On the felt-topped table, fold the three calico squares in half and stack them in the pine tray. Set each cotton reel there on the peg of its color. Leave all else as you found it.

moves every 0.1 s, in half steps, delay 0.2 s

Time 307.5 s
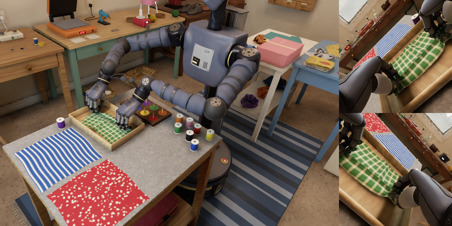C536 R423677488495600492455490411000t516545622i521558625m504554624r487552622l473554609e437636595 L459676464493599492575511565000t516453621i521442625m504444624r487447622l472445609e554636447

Rt501514494 L500502500502500499500
Rt501509496i499491497m500498499r500502500l500501500 Lt501493497i499509497m500502499r500499500l500499500
R500502500502500499500t499498500i500497499m500502500r500506500l499505500 L500502500502500499500t500504501i500503499m500499500r500496500l500496500
Rt499490502i500501500m500505501r500508500l500506500 L502502501502500499500t499512503i500499500m500496501r500494500l500494500
R500502500505500497500t499489503l500506500 L502502499505498497500t499515503i500496500m500494501r500492500l500493500
Ri500503501 L502502499505498497500t500512502i500495501m500495501r500495500
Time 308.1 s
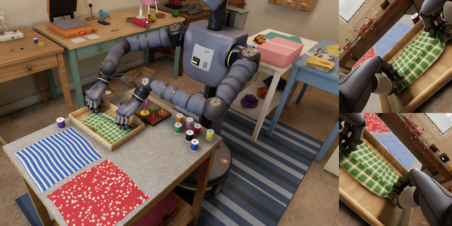C536 R423677488495600492455491411000t516544622i521558625m504555624r487554621l473556609e437636595 L459676464493600493575509565000t516454621i521442625m504444624r487445622l472443609e553636447

R499502498503500497500t500497501i500501501 L502504501505500497500t500505501i500497501
R498504499503500497500 L502504501503500497500l501499500
R500504500504500499500 L500506500503500497500
R500504500504500499500 L498508499503500497500
